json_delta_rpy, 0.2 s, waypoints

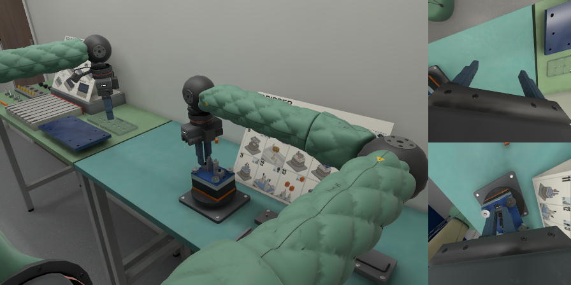R 745 71 981, 0 0 -100, 88 -48 0, 13. L 785 460 1064, 0 0 -100, 71 71 0, 88. Camera 6 -388 1487, 77 44 -46, 47 -88 -5

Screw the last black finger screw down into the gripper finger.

{"right": {"position": {"x": -2.5, "y": 0.9, "z": 0.5}, "rotation": {"roll": 0.0, "pitch": 0.1, "yaw": 26.5}}, "left": {"position": {"x": 0.0, "y": -0.1, "z": 0.0}}}
